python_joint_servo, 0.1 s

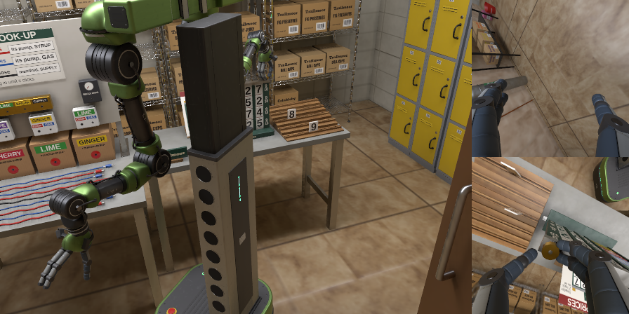R joints 82 41 72 -14 -76 -160, 147 -886 1083, 0 1 -100, 22 97 1, 29, tips 0 -29 146, 12 18 146, -12 15 146. L joints 89 -17 120 0 -107 -1, 86 561 920, 1 59 -81, -2 -81 -59, 126, tips 0 75 145, 12 -74 147, -12 -74 147. Torso joints 727. Base. Camera -788 988 1760, 46 -74 -49, -86 -50 -6
right.servo_j([1.433, 0.707, 1.265, -0.241, -1.319, -2.798])
right.gripper.move(0.029)
right.move_thumb(0.000, -0.029, 0.146)
right.move_index(0.012, 0.018, 0.146)
right.move_middle(-0.012, 0.015, 0.146)
left.servo_j([1.560, -0.300, 2.102, 0.003, -1.871, -0.010])
left.gripper.move(0.126)
left.move_thumb(0.000, 0.075, 0.145)
left.move_index(0.012, -0.074, 0.147)
left.move_middle(-0.012, -0.074, 0.147)
torso.move(0.727)
base.move(0.000, 0.000, 0.000)

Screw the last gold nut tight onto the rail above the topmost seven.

right.gripper.move(0.024)
right.move_thumb(0.000, -0.025, 0.145)
right.move_index(0.012, 0.015, 0.145)
right.move_middle(-0.012, 0.013, 0.146)
